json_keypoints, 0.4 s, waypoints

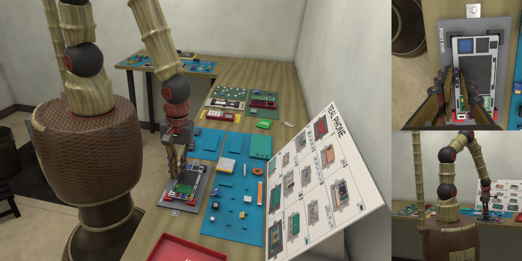R 207 -392 36, 0 -1 -100, 74 -67 0, 13. Camera -65 -991 577, 42 75 -51, 88 -48 2
{"arm": {"points": [206.9, -390.6, 156.1, 194.4, -380.7, 36.0, 218.7, -403.0, 36.2]}}

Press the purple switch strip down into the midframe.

{"arm": {"points": [207.1, -390.5, 165.0, 194.6, -380.6, 44.9, 219.0, -402.9, 45.1]}}
